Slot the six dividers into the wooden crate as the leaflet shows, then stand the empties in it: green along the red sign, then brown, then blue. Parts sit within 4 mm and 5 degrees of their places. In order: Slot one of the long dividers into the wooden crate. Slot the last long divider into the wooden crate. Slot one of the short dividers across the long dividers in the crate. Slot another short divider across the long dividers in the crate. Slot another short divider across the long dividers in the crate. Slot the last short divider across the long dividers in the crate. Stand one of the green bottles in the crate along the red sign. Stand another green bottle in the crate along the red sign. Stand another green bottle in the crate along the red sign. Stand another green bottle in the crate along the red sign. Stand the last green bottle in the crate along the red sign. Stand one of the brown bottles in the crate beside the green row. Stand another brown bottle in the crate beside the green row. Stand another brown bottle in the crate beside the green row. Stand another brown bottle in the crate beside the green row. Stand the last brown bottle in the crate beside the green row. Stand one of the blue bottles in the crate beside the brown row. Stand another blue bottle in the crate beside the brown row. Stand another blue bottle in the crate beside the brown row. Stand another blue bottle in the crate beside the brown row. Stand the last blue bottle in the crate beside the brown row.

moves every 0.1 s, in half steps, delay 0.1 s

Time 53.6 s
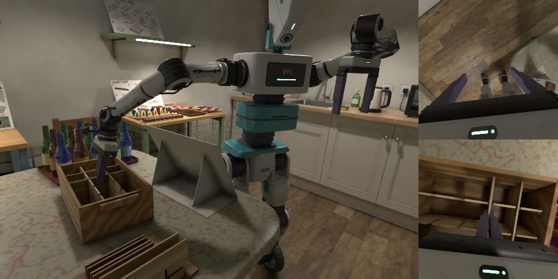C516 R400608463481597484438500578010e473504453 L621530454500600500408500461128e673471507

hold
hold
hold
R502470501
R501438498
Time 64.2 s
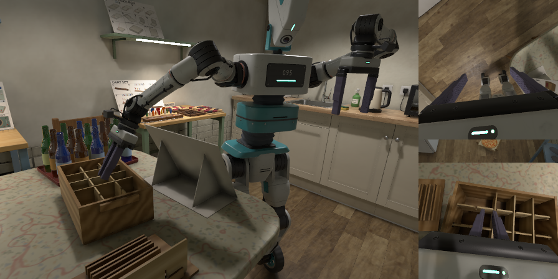C516 R417590439461586468437501578022e504490441 L620530454500600500408500461128e672471507

R561502408e559476496
R561502408500496500500e558482497
R563500409500494500500e554488499
R563502409e543484503
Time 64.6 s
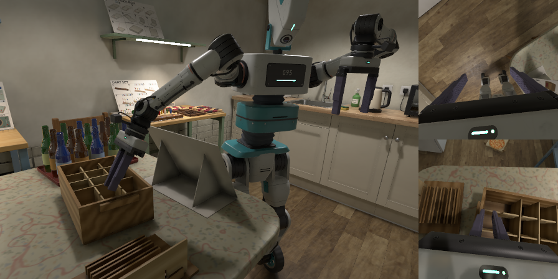C516 R430590419462586467434500576022e517486440 L620530454500600500408500461128e672471507

R561504408500496500500e534486503
R561504408500494500500e529490504
R561506408
R560506409500496500500
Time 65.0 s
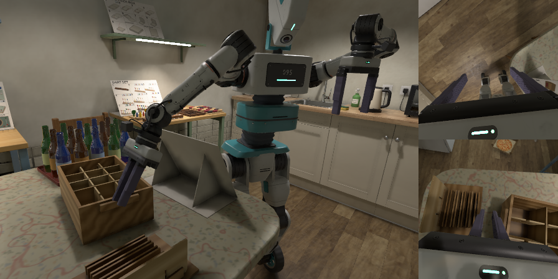C516 R444591399463587466432500573022e524484441 L620530454500600500408500461128e672471507

R560508409500496500500
R562508411498496499500
R562508411498496499500
R559508411498496499500
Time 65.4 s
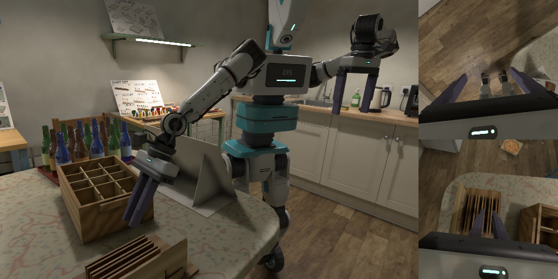C516 R458593379464587465429500571022e533495440 L620530453500600500408500461128e672471507

R556508417498496499500
R546508434
R532508454499498502500
R518506473
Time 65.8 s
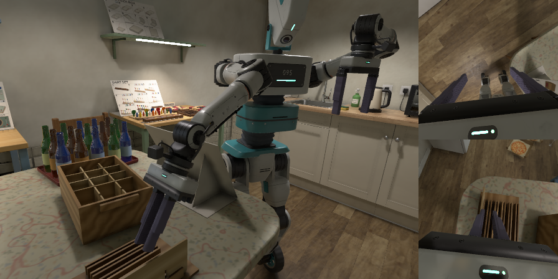C516 R469595363465587464428500569022e535506440 L620530453500600500408500461128e672471507

R509504487498498499500
R502502494
hold
hold
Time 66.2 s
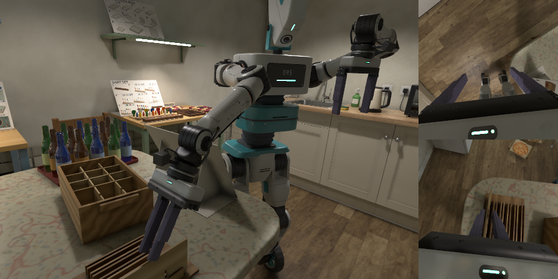C516 R471596360466587464427500568022e535507440 L620530454500600500408500461128e672471507

hold
hold
R500526500
R498550499
R497558500
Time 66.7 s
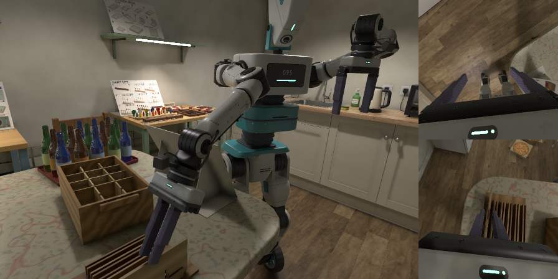C516 R471601360466587464427500569022e533511440 L620530454500600500408500461128e672471507

R500550500500500500478
R502530501
R500510500
hold
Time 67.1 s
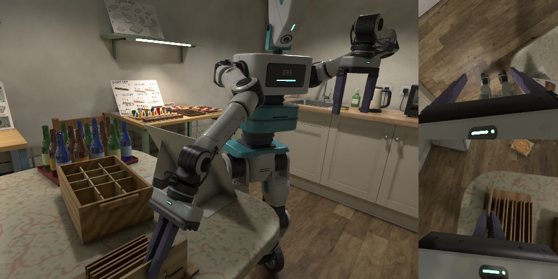C516 R471608360466587464427500569004e532516440 L620530454500600500408500461128e672471507

hold
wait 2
R500470500
R499438502
R496412507
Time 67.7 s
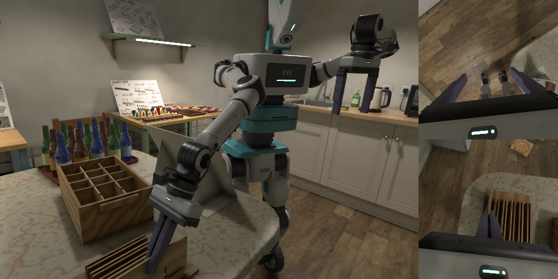C516 R471601360466587463427500569004e533511440 L620530453500600500408500461128e672471507

R489406519
R469424545500502500500
R451450572500504500500e502422507
R442466585502506501500e489422509
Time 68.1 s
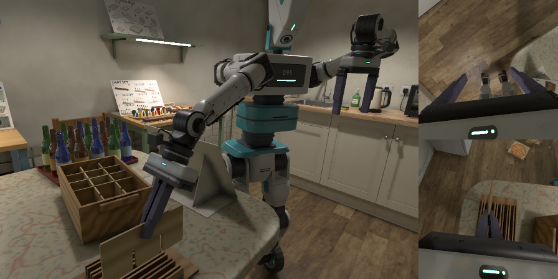C516 R464585369466586463428501569004e536494441 L620530453500600500408500461128e672471507

R442470588502506501500e477428509
R442472588500506500500
R442472588501506498500
R442472588503506500500
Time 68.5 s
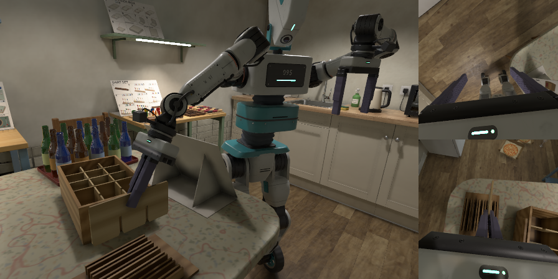C516 R451578388464586465431501572004e529478443 L620530454500600500408500461128e672471507

R442474588
R441474589502504501500
R441476589500506500500
R441482589500506500500e452466519
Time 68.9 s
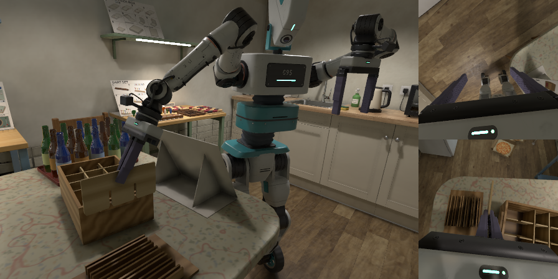C516 R438573408463586466434501575004e519467448 L620530454500600500408500461128e672471507

R441488589502506501500e452476516
R442494588
R446498583500504500500
R455500567500504500500
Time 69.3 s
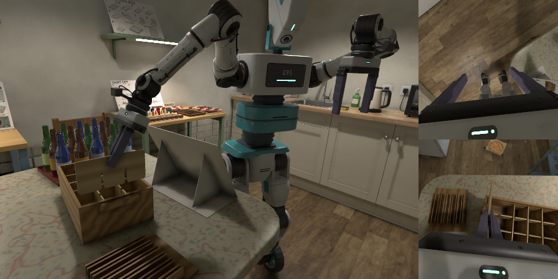C516 R426571427462586468436501577004e509464450 L620530454500600500408500461128e672471507

R468502546502504501500
R482502527e482500503
R491502513
R496502507
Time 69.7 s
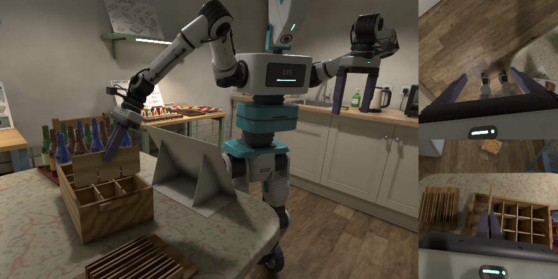C516 R421572434461586469438500578004e504464451 L620530454500600500408500461128e672471507

hold
hold
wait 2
R501518498
R501534498
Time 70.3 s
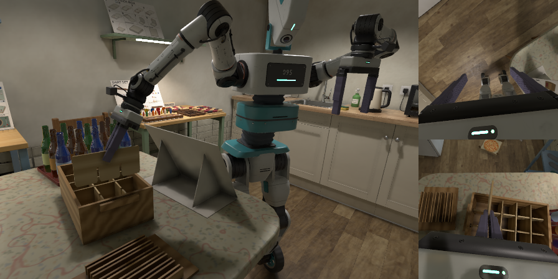C516 R421573434461587469438500578004e503465450 L621530454500600500408500461128e672471507

R498538499500502500500
R500534500
R500532500
R500532500e487522494
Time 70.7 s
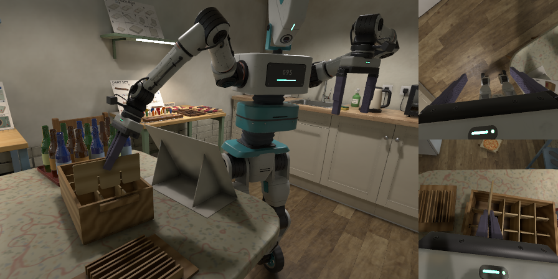C516 R421581434460587469439500579004e502471447 L620530454500600500408500461128e672471507

R500534500
R502536501
R502544501
R500556500
